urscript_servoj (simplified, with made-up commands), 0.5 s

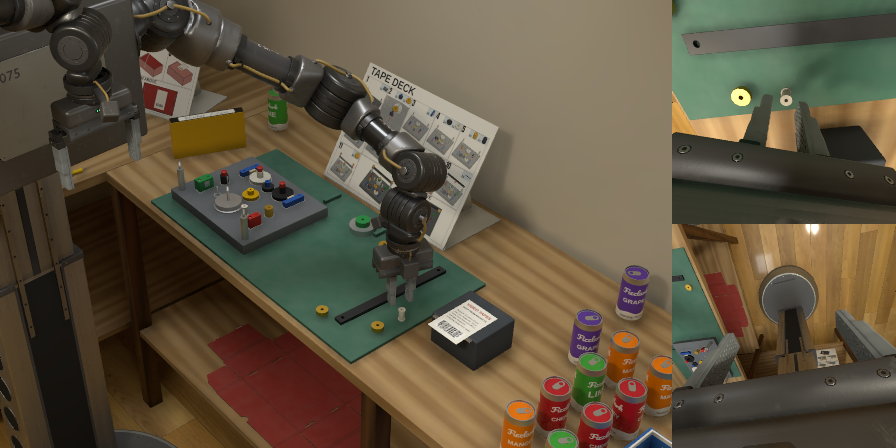R joints 129 6 -86 128 -69 35 -141, 317 -30 534, 0 0 -100, 0 -100 0, 110. L joints 38 50 -49 64 -74 -26 64, 470 499 68, -1 -1 -100, 42 91 -1, 27. Torso joints 929. Base. Camera 1506 -687 1335, -59 57 -57, 70 72 0
right: servoj([2.2602, 0.1126, -1.5088, 2.2310, -1.2055, 0.6085, -2.4550])
right: rq_move(0)
left: servoj([0.6672, 0.8663, -0.8513, 1.1241, -1.2872, -0.4454, 1.1200])
left: rq_move(193)
set_torso([0.929])
set_base([0.000, 0.000, 0.0000])

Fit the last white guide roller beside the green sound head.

right: servoj([2.2594, 0.1137, -1.5093, 2.2305, -1.2054, 0.6090, -2.4564])
left: servoj([0.6761, 0.8417, -0.8684, 1.0659, -1.2505, -0.4510, 1.0762])
set_base([0.000, 0.000, 0.0001])
